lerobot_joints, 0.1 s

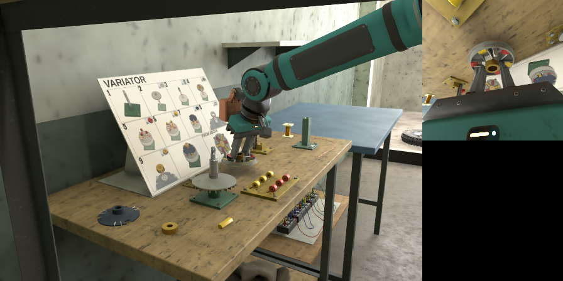R joints 37 -7 118 -7 44 16, 532 -374 55, 28 -32 -91, 75 67 0, 29. Camera 455 563 344, 16 -95 -26, -99 -16 -2
{"j1.pos": 36.6, "j2.pos": -6.5, "j3.pos": 117.7, "j4.pos": -7.3, "j5.pos": 44.2, "j6.pos": 15.7, "grip.pos": 27}

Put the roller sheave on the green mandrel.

{"j1.pos": 34.1, "j2.pos": -9.4, "j3.pos": 115.2, "j4.pos": -3.9, "j5.pos": 49.0, "j6.pos": 8.3, "grip.pos": 22}
